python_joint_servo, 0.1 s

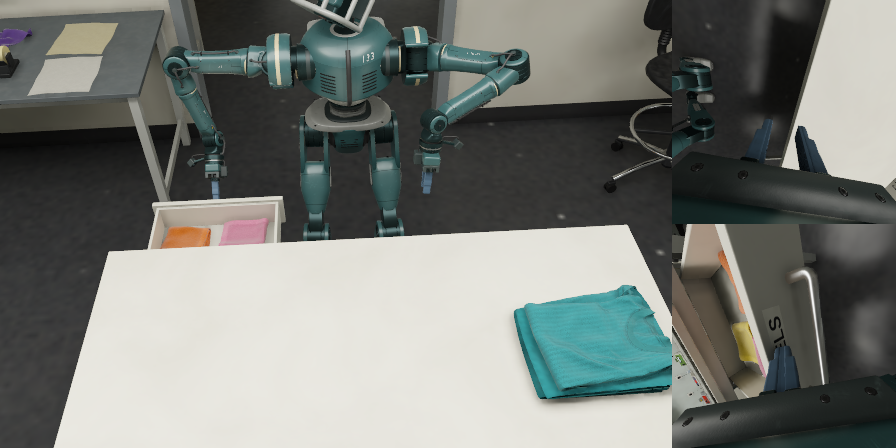R joints 39 97 -126 112 -74 -42 64, 196 -476 719, 69 -1 -72, -72 -1 -69, 0. L joints 110 59 -117 125 -100 65 -24, 417 214 932, 25 -9 -96, 97 -2 26, 33. Torso joints 379. Base. Camera 1889 -54 2281, -70 0 -71, 3 100 -4
right.servo_j([0.689, 1.686, -2.196, 1.946, -1.295, -0.729, 1.123])
right.gripper.move(0.000)
left.servo_j([1.915, 1.024, -2.050, 2.188, -1.741, 1.137, -0.412])
left.gripper.move(0.033)
torso.move(0.379)
base.move(0.000, 0.000, 0.000)

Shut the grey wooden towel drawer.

right.servo_j([0.694, 1.668, -2.129, 1.936, -1.239, -0.681, 1.092])
left.servo_j([1.914, 1.021, -2.050, 2.186, -1.740, 1.136, -0.413])
base.move(0.000, 0.000, -0.001)
